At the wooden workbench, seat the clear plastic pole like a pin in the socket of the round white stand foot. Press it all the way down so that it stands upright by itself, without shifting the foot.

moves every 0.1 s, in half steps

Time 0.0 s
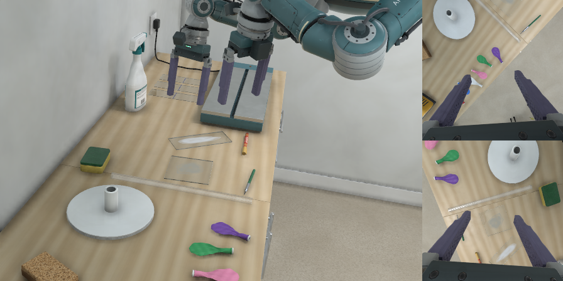C529 R497633539493599484414502551080e553582565 L526605485495599512580497560080e566558438

hold
R500504500 L500504500
R500516500e500516500 L500516500e500516500
R500534500e500534500 L500534500e500534500
R500548500e500546500 L502548499e500548500
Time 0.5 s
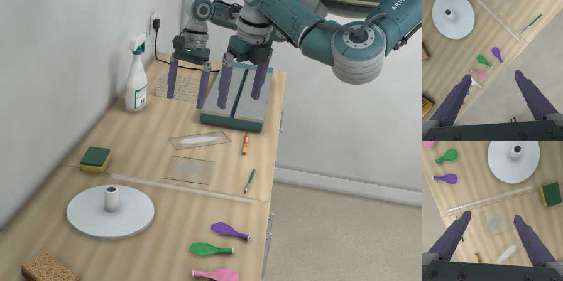C529 R497636539493599484414502551080e553585565 L526608485495599512580497560080e566561438

R500556500e502546499 L500556500e502550501
R500552500e502544499 L500552500e502548499
R500546500e502544499 L500548500e500544500
R500542500e500544500 L500542500e499542498
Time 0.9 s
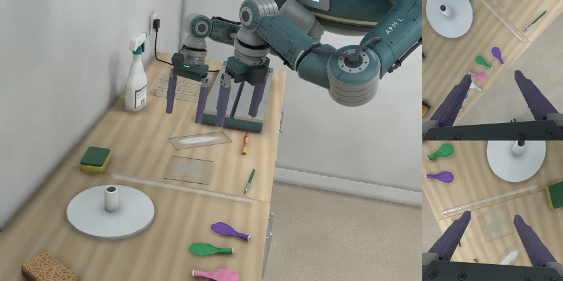C529 R497647539493599484414502551080e553595565 L526619485495599512580497560080e566571438

R500544500e500544500 L500544500e500544500
R500544500e500544500 L500542500e500544500
R500540500e500544500 L500540500e500544500
R500532500e498544501 L500530500e496540499
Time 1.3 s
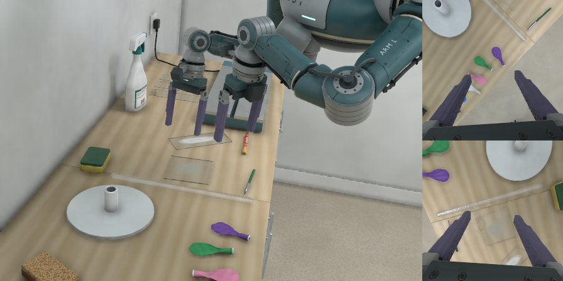C529 R497656539493599484414502551080e553603565 L526627485495599512580497560080e566580438

Re498530501 L498518501e496526499
hold
L500500500
R500502500
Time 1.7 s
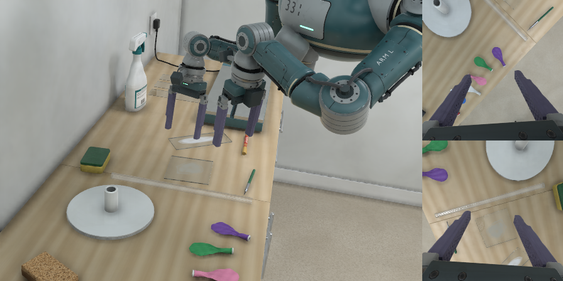C529 R497658539493599484414502551080e553607565 L526629485495599512580497560080e566583438

hold
hold
R501508498503486503500
R500514494507470508494
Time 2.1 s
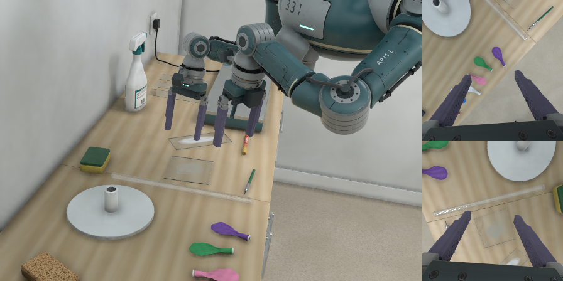C529 R497659539492599485411500546080e553607566 L526630485495599512580497560080e566583438

R500522492510452514500
R499528490513440515482
R497536490516426518500
R497540488518418520482e482488537
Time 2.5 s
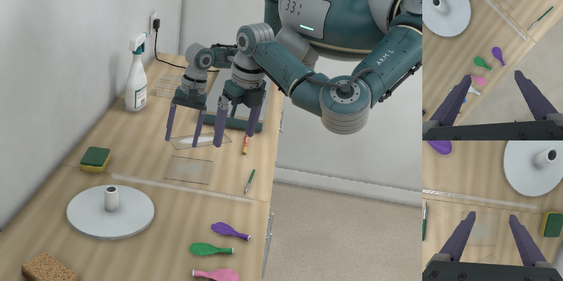C529 R496665537486599490401487501058e552606570 L526630485495599512580497560080e566583438

R495542491522414518500e473488535
R493542492524416518488e468492526
R489544493525414515500e464494519
R490546495527416513500e462494511
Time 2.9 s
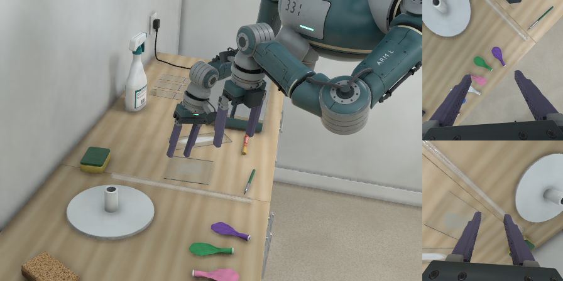C529 R495674535479598497421481442041e546604576 L526630485495599512580497560080e566583438

R487546498529416512500
R487546500531418512500
R485542500528426509500
R488536501524438505500
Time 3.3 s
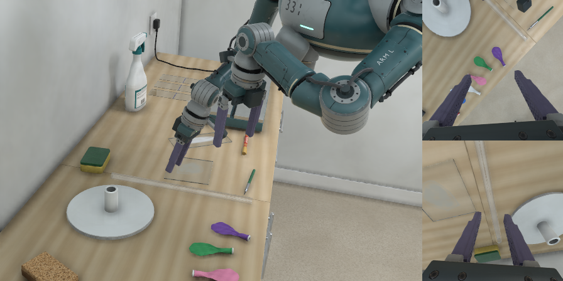C529 R492683535471596503464493407041e539604576 L526630485495599512580497560080e566583438

R490526503518454505500
R492518502513470502500
R496508499506484500500
hold
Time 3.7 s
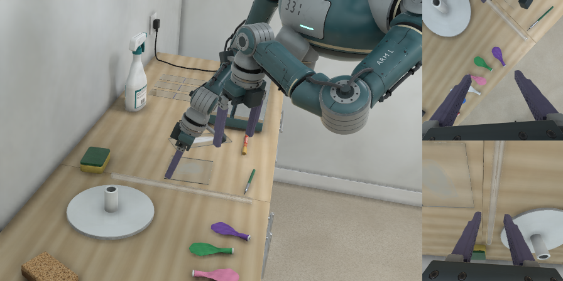C529 R491686535469595505484500401041e535604574 L526630485495599512580497560080e566583438

hold
hold
R494518502
R490534503
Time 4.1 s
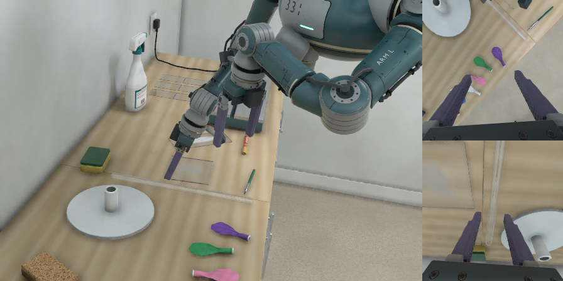C529 R490689536469595505483500401041e535604574 L526630485495599512580497560080e566583438

R486546502
R484548503
R486542502
R490530501
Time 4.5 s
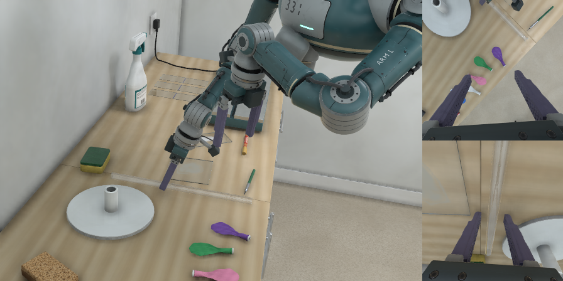C529 R487697536469595505483500401041e533605567 L526630485495599512580497560080e566583438

R494518500
R496510501
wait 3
R500500500500500500460
hold
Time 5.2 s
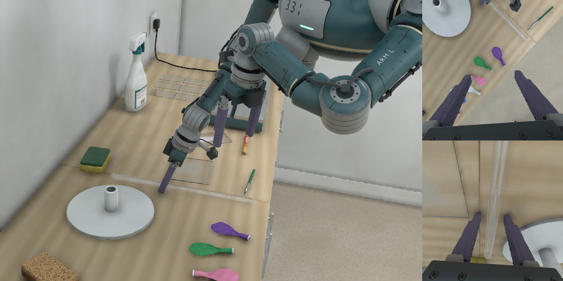C529 R486699536469595505483500401041e532606565 L526630485495599512580497560080e566583438

hold
hold
hold
hold
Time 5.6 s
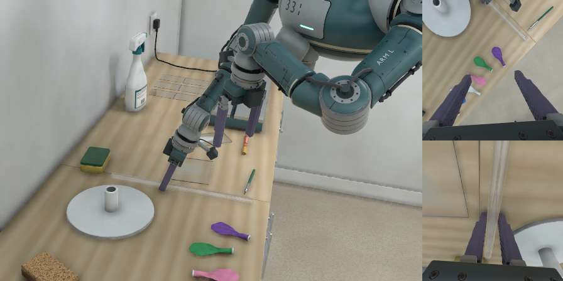C529 R486699536469595505483500401020e532606565 L526630485495599512580497560080e566583438

hold
hold
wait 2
R500478500500502500500
R498454499500506500500
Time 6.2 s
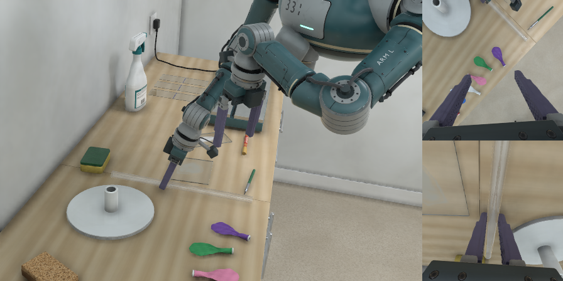C529 R486696536469595505482500402019e533606566 L526630485495599512580497560080e566583438

R493428496496520501500e503490537
R489416493493536504500e505492530
R486414489489548505500
R483422486485550506500
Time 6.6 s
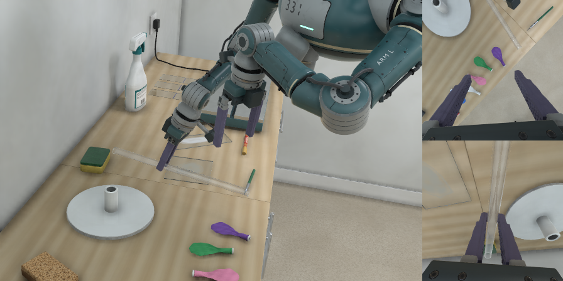C529 R485682535468595507463495407019e534604572 L526630485495599512580497560080e566583438

R478428483481550508500
R478434482479548508500
R475438478476548509500
R472440475474546510500
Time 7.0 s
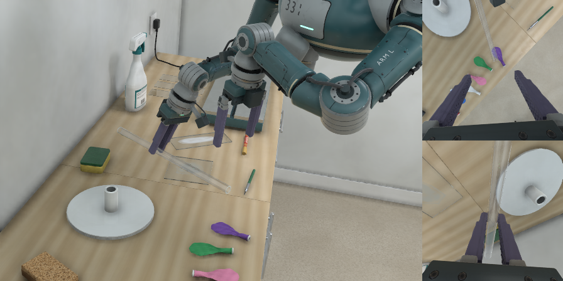C529 R480667530465594504432477431019e536605570 L526630485495599512580497560080e566583438

R469442474470542511500
R468446470468540512500
R466448468464536513500
R465450467462534511500e509504487
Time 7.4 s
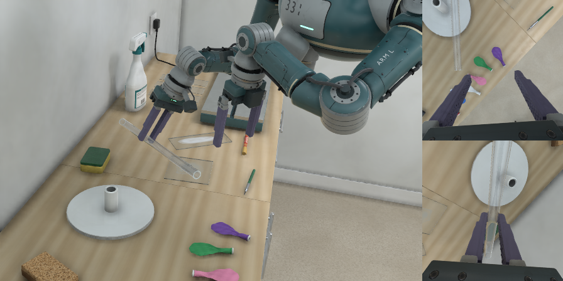C529 R473656524457590493419458459019e539607567 L526630485495599512580497560080e566583438

R465454467459532510500e508504491
R465458465457528511500
R465460465455526509500
R467464466454524507500
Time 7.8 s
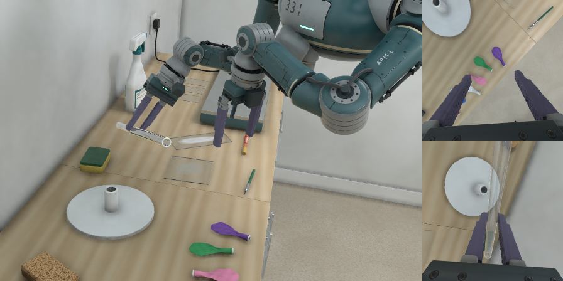C529 R466647517449583476416446491019e540608564 L526630485495599512580497560080e566583438

R468468468452520506500
R470472469451518504500
R474476470450516500500
R477478471449514496500
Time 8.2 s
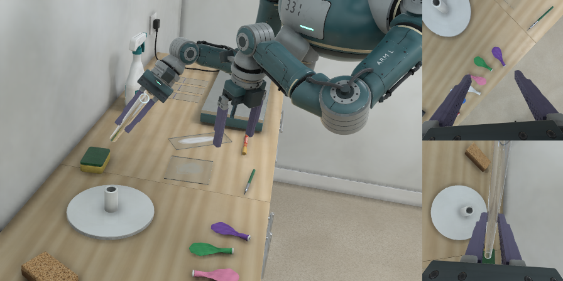C529 R460642511444570456418447520019e543608562 L526630485495599512580497560080e566583438

R480480475448512494500
R482484476448510493500
R486488479449508490500
R487490483450508488500e490496515
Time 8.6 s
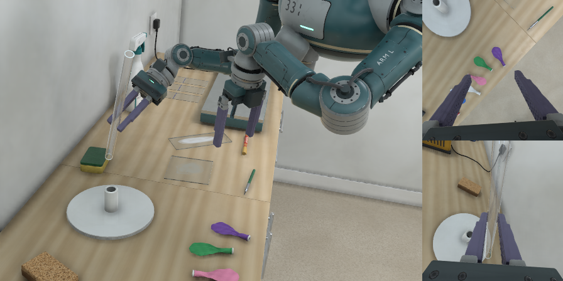C529 R457639506444556439417461540019e543608563 L526630485495599512580497560080e566583438

R490492486452506485500e488496516
R495496489451504483500
R495498491456504484500
R498500492464502484500
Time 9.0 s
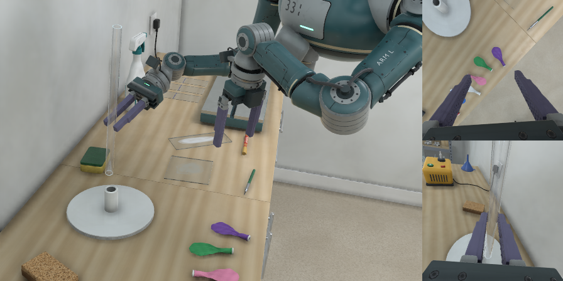C529 R455638504447538424416489553019e540608565 L526630485495599512580497560080e566583438

R499506496473500487500
R501510498483500491500
R502516499
R499516498498500499500
